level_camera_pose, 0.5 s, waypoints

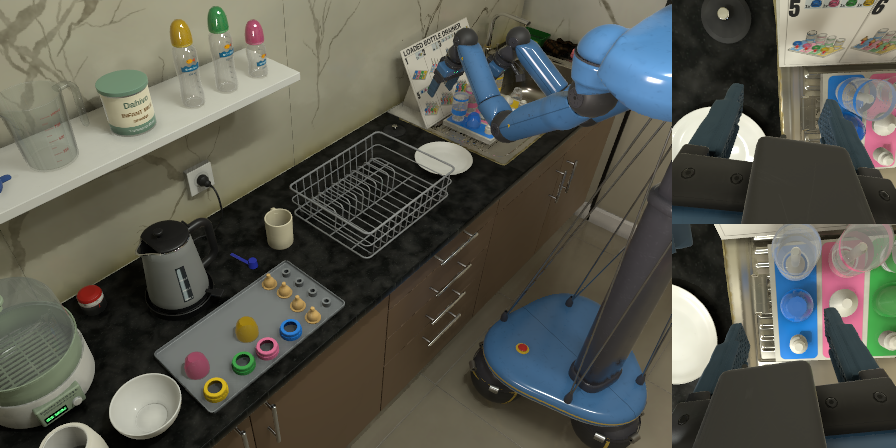R 506 971 1812, -32 92 24, 60 -1 80, 72. L 355 963 1795, -21 93 31, 83 0 56, 72. Base. Camera 1152, -1 66 75, 100 1 0
R626743703468592524560499580072 L589741699479593531583500556072 B500500500

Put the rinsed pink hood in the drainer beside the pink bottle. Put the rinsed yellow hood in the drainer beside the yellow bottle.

R624746701469592524560500580072 L586744699478592532583500555072
